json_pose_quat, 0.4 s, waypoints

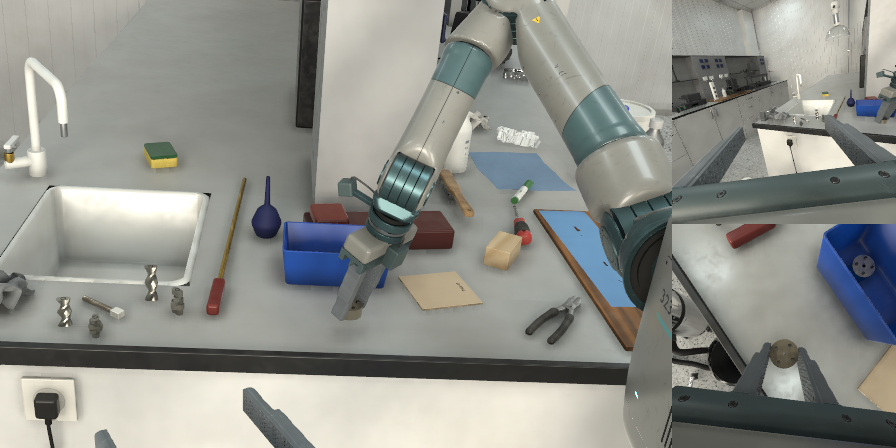R 431 -467 54, 23 -21 -95, -67 -74 0, 42. L 634 99 265, 48 -87 -7, -88 -48 -1, 128. Camera 558 683 752, -7 -90 -43, -100 4 7
{"right": {"position": [0.431, -0.467, 0.054], "rotation": [0.056, 0.921, -0.357, 0.147], "gripper": 0.042}, "left": {"position": [0.634, 0.099, 0.265], "rotation": [0.346, 0.629, -0.374, 0.587], "gripper": 0.128}}

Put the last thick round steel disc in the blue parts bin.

{"right": {"position": [0.432, -0.469, 0.083], "rotation": [0.058, 0.920, -0.357, 0.149], "gripper": 0.032}}
